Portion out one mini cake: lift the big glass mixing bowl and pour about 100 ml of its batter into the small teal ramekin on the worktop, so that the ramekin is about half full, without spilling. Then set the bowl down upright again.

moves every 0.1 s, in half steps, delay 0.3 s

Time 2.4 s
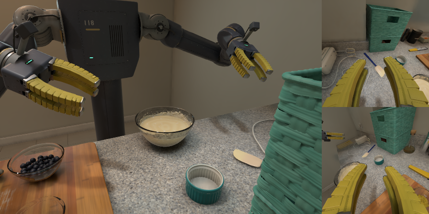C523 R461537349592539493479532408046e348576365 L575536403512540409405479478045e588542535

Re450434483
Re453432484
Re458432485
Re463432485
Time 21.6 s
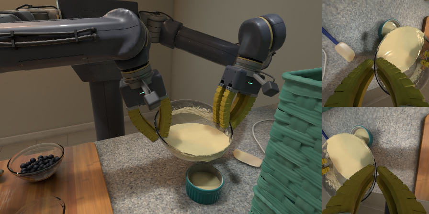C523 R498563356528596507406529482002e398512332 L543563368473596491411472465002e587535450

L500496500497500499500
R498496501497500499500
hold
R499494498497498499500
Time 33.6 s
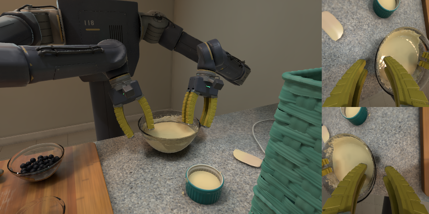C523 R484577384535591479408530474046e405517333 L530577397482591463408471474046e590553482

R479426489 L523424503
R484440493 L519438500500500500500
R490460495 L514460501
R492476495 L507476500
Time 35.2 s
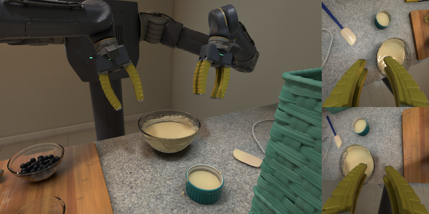C523 R477553380535591479408530474046e396499331 L537553398482591463408471474046e596538480

hold
hold
hold
hold
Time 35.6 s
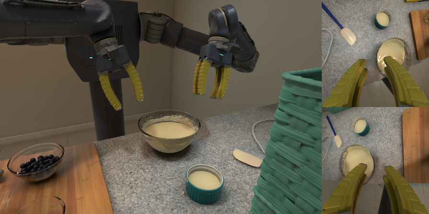C523 R477553380535591479408530474046e396499331 L537553398482591463408471474046e596538480

hold
hold
hold
hold
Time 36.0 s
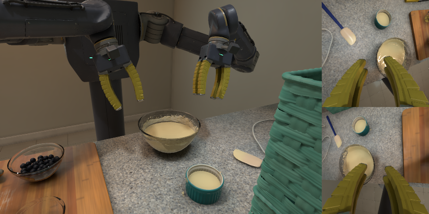C523 R477553380535591479408530474046e396499331 L537553398482591463408471474046e596538480

done
